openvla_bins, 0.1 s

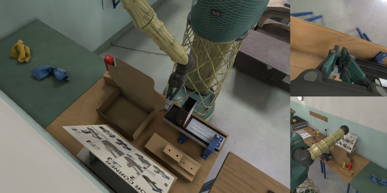R 150 -2 1077, -23 74 63, 80 51 -31, 9. Base. Camera 988, 0 -54 -84

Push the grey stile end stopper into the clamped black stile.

127 131 129 128 128 128 1 128 128 128
